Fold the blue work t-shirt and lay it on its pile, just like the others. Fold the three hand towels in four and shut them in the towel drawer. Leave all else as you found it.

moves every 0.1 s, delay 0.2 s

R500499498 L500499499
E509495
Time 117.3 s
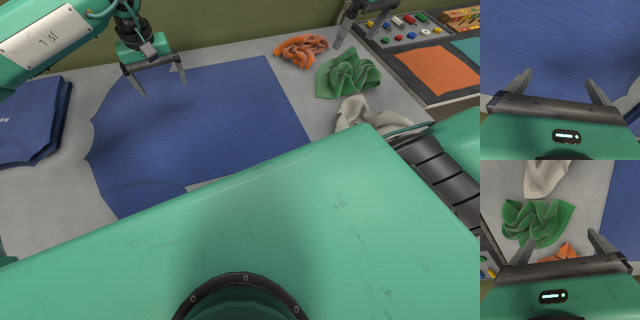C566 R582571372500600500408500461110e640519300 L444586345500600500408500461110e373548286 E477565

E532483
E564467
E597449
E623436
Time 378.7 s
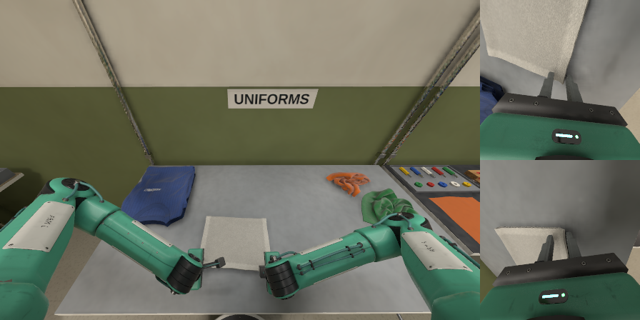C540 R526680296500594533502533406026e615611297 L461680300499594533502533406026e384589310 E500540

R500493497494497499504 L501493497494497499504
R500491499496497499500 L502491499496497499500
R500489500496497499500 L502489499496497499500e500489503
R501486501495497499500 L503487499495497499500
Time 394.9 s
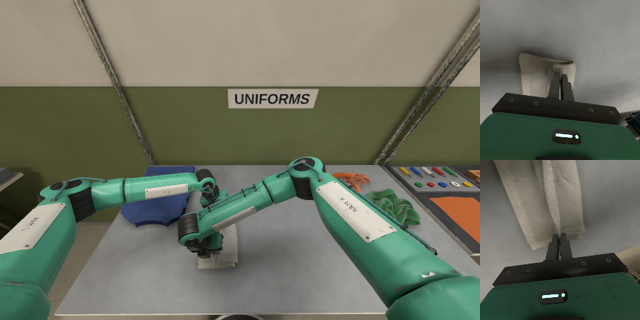C540 R480667307523597507597477498005e551583325 L482666348523597494597477499004e388590311 E500540

R521485497500499504500 L523487498499499505500
R522488497499498504500 L523488498500499505500
R523491497499498504500 L524491496500499504500
R522494497500499504500 L524494497500499504500
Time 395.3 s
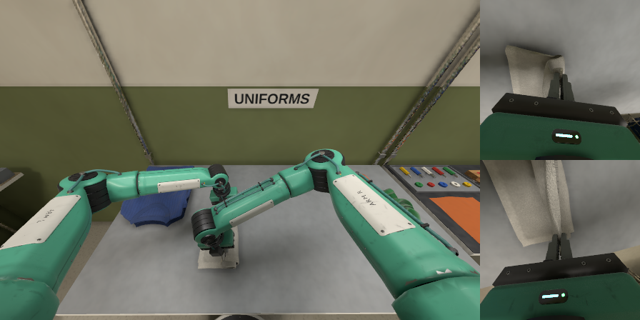C540 R488661306517598508598483500005e563578327 L491661348517598493599483501004e398588317 E500540

R522497497500499504500 L524498497500498504500
R523499497500498503500 L524500497500498504500
R523500497500498503500 L525502497500498504500
R523501497499498503500 L525504497500499504500
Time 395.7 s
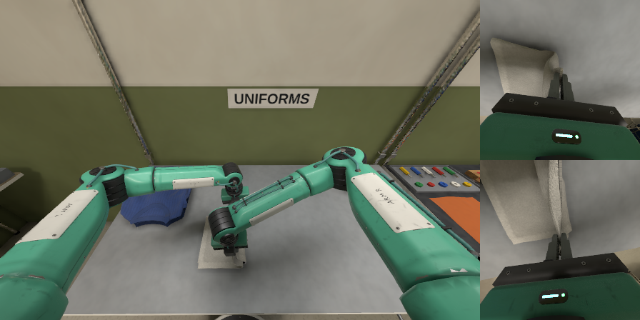C540 R498660305512599508599488502005e575577326 L501660347511599493599489503004e409588321 E500540

R521502498499498503500 L523505497500499504500
R513501498500499502500 L515503498
hold
hold
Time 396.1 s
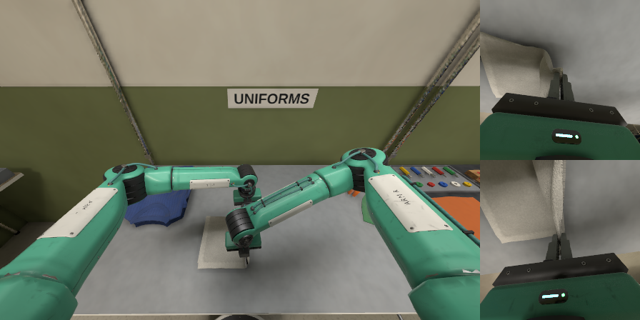C540 R505661305507599507600492505005e585576324 L510662346506600493600494505004e419589323 E500540

R498499499
hold
hold
R501499499
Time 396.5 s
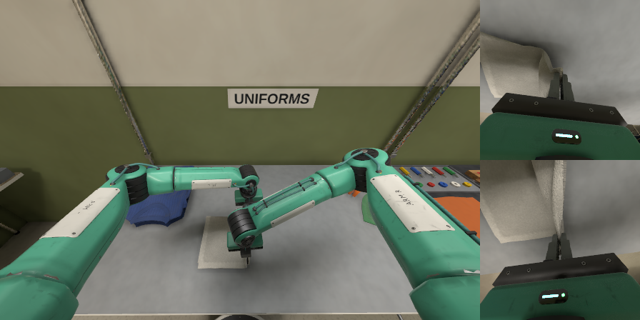C540 R506661305508599507600492505005e586576324 L510662346506600493600494505004e419589323 E500540

R501500499
hold
hold
R500499499
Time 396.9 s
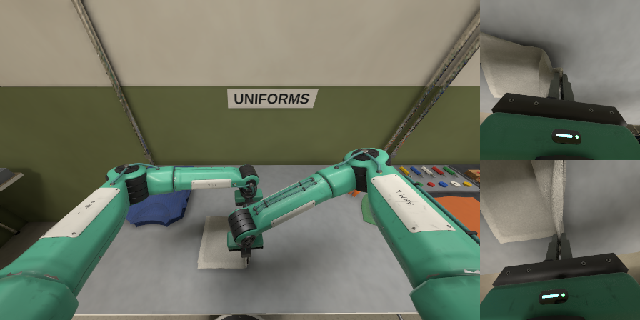C540 R506661305508599507600492505005e586576324 L510662346506600493600494505004e419589323 E500540

hold
R496499499 L496500499500499499500e497498500
R488499499500500499500 L489500500500500498500
R482500500500500497500 L484500500501500496500
R480501500500501496500 L482501500501500496500
R480502500500501497500 L483502500500500496500
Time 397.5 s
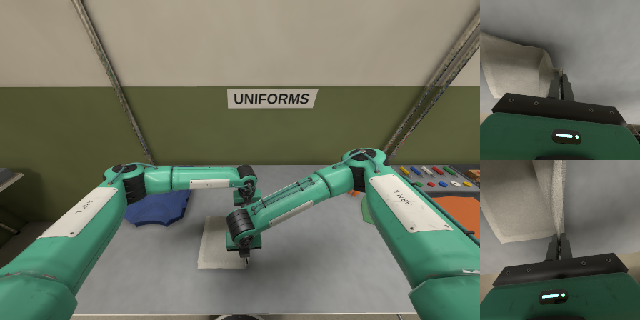C540 R503661305509599507599491505005e580577325 L507662346508599493600492505004e414589323 E500540

R481502500500500497500 L484502500500500496500
R483503499500500497500 L485502500500500496500
R483503499500501497500 L485502500500501496500
R483504500501501497500 L485504500500501496500
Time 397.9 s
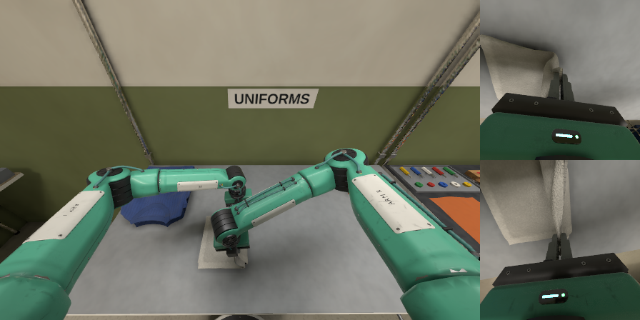C540 R495662306514599507599485504005e569579327 L500663347515599494599486505004e405590319 E500540

R483505500501501496500 L485505500501501496500
R484507500500501496500 L485507500501501496500
R485508500500501497500 L486507500501501497500
R485509500501501497500 L486508500500501497500
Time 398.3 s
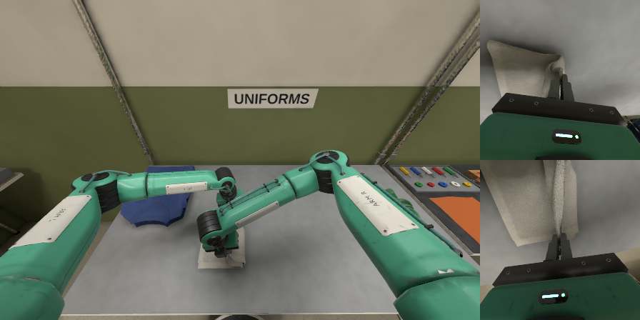C540 R487664306520598507598480502005e559581326 L494665347521598494598480503004e397592316 E500540

R485509500501501497500 L487509500500501496500
R485509500500501497500 L486509501500500496500
R485509500500502497500 L487508501501500497500
R485509500501501497500e477505495 L487507500501501497500
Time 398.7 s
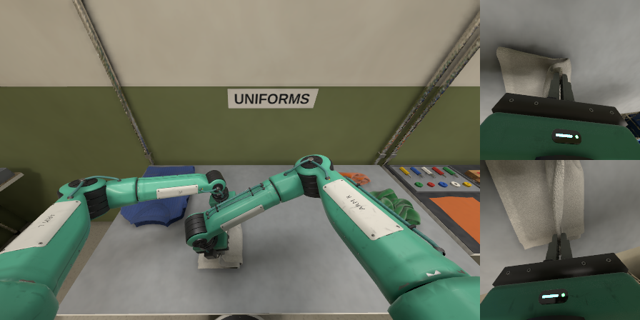C540 R481669307525597507597475500005e550584325 L487669347526596493597474502004e391594312 E500540

R485508500501501497500e478503495 L487506500501501497500
R485508500500501497500 L486506501501500497500
R485509499500501498500 L487507500500500497500
R485509499501500498500 L487507500500501497500
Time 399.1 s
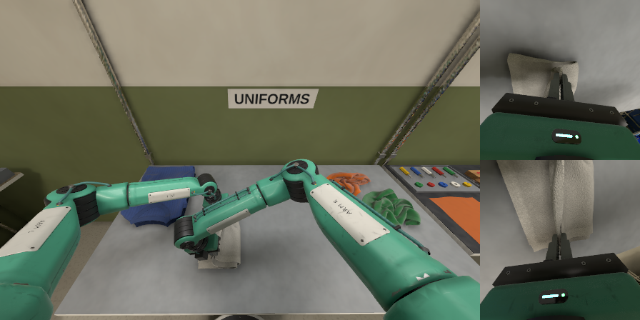C540 R474673307530595507596470498005e540587323 L481673348530595494595470501004e386595308 E500540

R485509500501500497500 L488507500501501497500
R489507499 L491505500
R495503498 L496502500
hold
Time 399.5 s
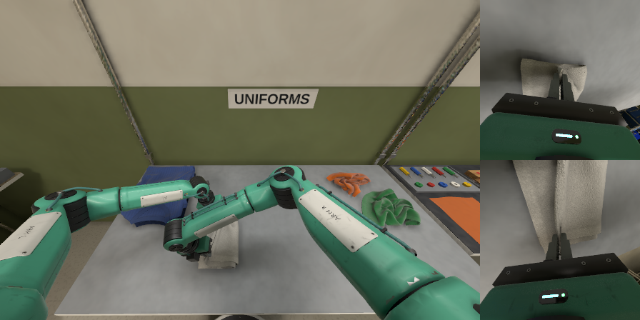C540 R467677308534594508594467498005e532590319 L476676348534594494594466500004e382597304 E500540

hold
hold
R496499498500501500510 L495499499500500500510
R492499498500501500515 L489499499500500500516
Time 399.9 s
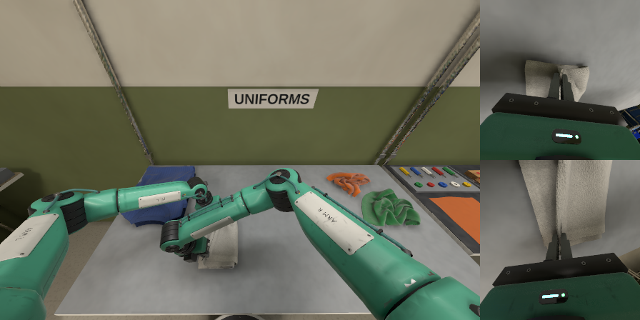C540 R466678308533594508594467498005e532590319 L475676349534594494594466500004e381597304 E500540

R492499499499500503500 L486500499500500503500
R493498500499500506505 L488500499500500506504
R493498500500500507500 L488500500500500508500
R492499499500500508500 L486501500500501509503
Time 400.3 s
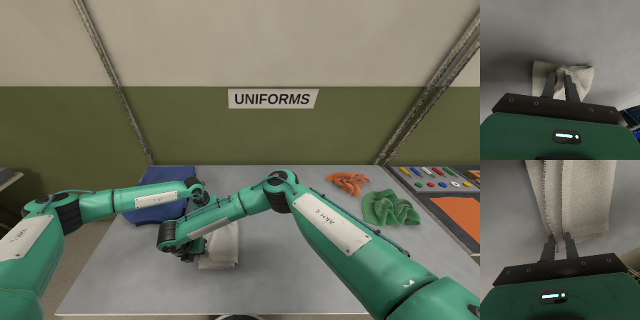C540 R464678308531595507595469497025e532591319 L471677349532595494595468500024e380595303 E500540

R491499499500500508500 L483501499500501509500
R491499499500500508504 L483500499500500508500
R493499499500500507500 L486500499500500507500
R497498499500500506500 L491499500500501506500e504493506
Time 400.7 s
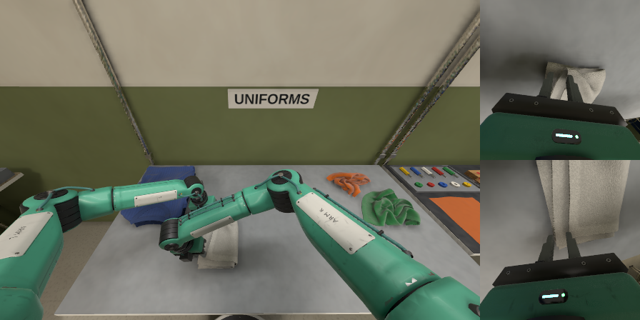C540 R459678308520598507598480497029e534592319 L463677349520598494598480499027e379593304 E500540

R500496499500500505500 L496496500500501505500e504493506
R501494499500501505500 L499494499500501504504
R501491499500501504500 L499491498500501504500
R502488499500501503503 L499488499500501504500
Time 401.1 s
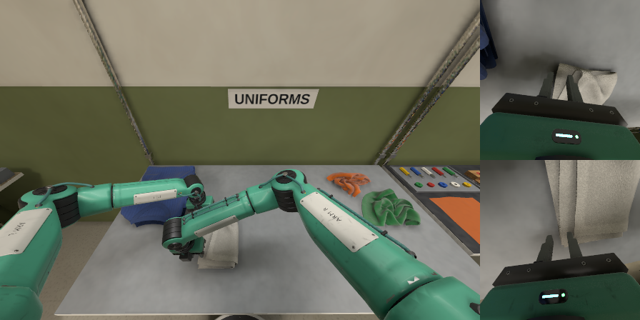C540 R458677307512599507599488497029e538592320 L460677349512599493599488498028e380590306 E500540

R502485499500501503500 L499485499500501504500
R503483498500501504503 L500483499500501503500
R504481498500501504500e511488506 L500480499500501503500
R505479498500500504500e511487506 L500479499500501504503
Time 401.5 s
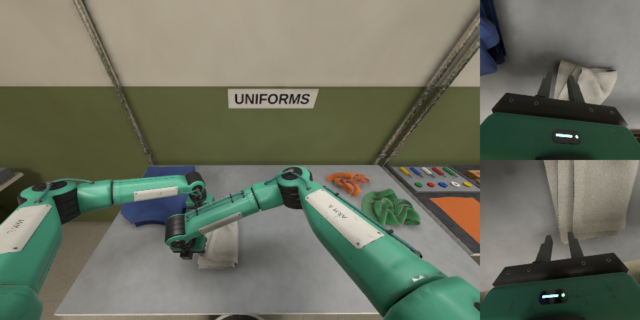C540 R458671307506600506600494496033e542589322 L459672349506600493600493497031e380587307 E500540

R506476498500500503500 L501477499500501504500
R506477498500501503500 L501476500500501503500
R504484498 L501484499
L501494499500500501500
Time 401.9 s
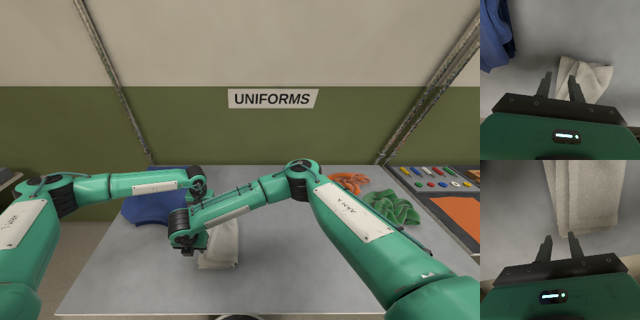C540 R460662307501600506600499495033e547584325 L459663349501600493600498495034e380582309 E500540

hold
hold
hold
hold
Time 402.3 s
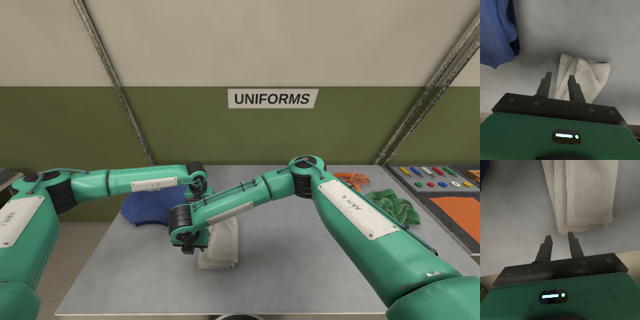C540 R460660307500600506600500494033e548583325 L459660349500600493600500495034e380581309 E500540

hold
hold
L502499499
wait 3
R515492497500503501503 L505505497502498498507
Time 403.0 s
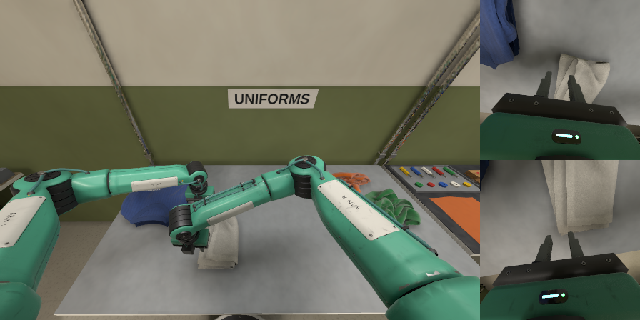C540 R460660307500600506600500494033e548583325 L459660349500600493600500495034e380581309 E500540

R529485494499505501500 L509512495503496496515
R535483494498506501500 L511515495504496496500
R535484496498506500500 L510514496504496497500
R535486498498508500500 L508514497503497497500
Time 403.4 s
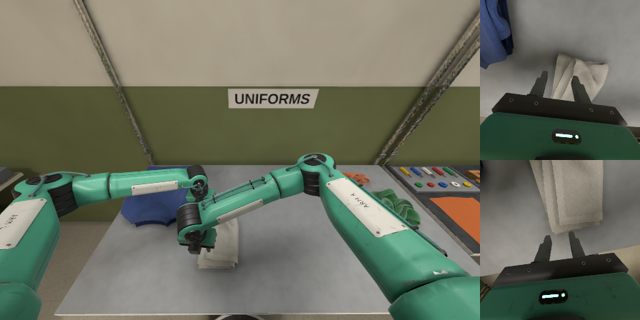C540 R470655305499600505599501488036e558581326 L462664348505600497600495499049e380585308 E500540

R535488500499510500500 L506514497502498497503
R536489501499511500500 L506515497
R536489501499512500500 L506514497500500498500
R537490502498512500500 L505514497
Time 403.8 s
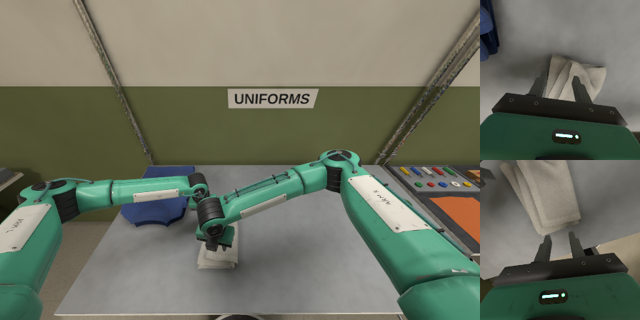C540 R485650305499600503597501474036e573578326 L464671347508600500600492502052e381589307 E500540

R537491503498512500500e539491493 L504514498500500498500e503506500
R537492505499512500500 L504513498501500498500
R535493505499511500500 L503512498501500498503
R522496503499507499500 L501508498500500499503
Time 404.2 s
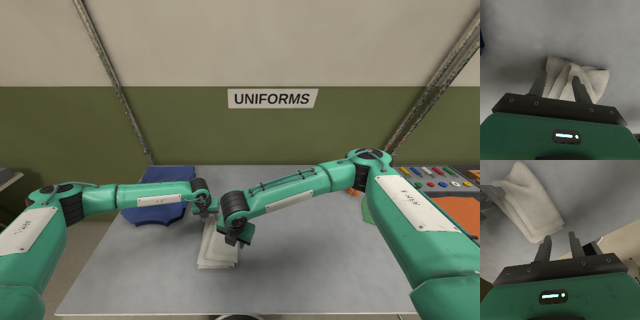C540 R500646307499600501590501457036e590575323 L466678346511599500599489502052e382592306 E500540

R508498501
L500499499500500500497
R500500499500500500500
hold
